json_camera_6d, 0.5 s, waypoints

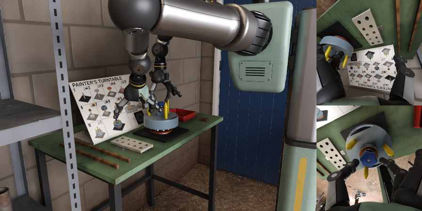R 12 -28 1195, 2 97 24, 81 -15 57, 49, tips 0 -34 145, 23 102 129, 0 33 146, -23 102 129. L -97 27 979, -15 71 69, -92 15 -35, 124, tips 0 72 145, 23 -102 129, 0 -70 146, -23 -102 129. Base. Camera 425, -1 -97 -24
{"right": {"position": [0.012, -0.028, 1.195], "rotation": [-0.590, -0.181, 0.787, 0.807, -0.154, 0.570], "gripper": 0.049, "thumb": [0.000, -0.034, 0.145], "index": [0.023, 0.102, 0.129], "middle": [0.000, 0.033, 0.146], "ring": [-0.023, 0.102, 0.129]}, "left": {"position": [-0.097, 0.027, 0.979], "rotation": [0.353, 0.692, -0.629, -0.923, 0.150, -0.354], "gripper": 0.124, "thumb": [0.000, 0.072, 0.145], "index": [0.023, -0.102, 0.129], "middle": [0.000, -0.070, 0.146], "ring": [-0.023, -0.102, 0.129]}, "base": [0.000, 0.000, 0.000]}

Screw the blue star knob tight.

{"right": {"position": [0.012, -0.022, 1.196], "rotation": [-0.989, 0.052, -0.138, -0.146, -0.237, 0.960], "gripper": 0.049, "thumb": [0.000, -0.033, 0.145], "index": [0.023, 0.102, 0.129], "middle": [0.000, 0.033, 0.146], "ring": [-0.023, 0.103, 0.130]}, "left": {"position": [-0.096, 0.027, 0.979], "rotation": [0.353, 0.692, -0.630, -0.923, 0.150, -0.354], "gripper": 0.125, "thumb": [0.000, 0.071, 0.145], "index": [0.023, -0.102, 0.129], "middle": [0.000, -0.071, 0.146], "ring": [-0.023, -0.102, 0.129]}, "base": [0.000, 0.000, 0.000]}
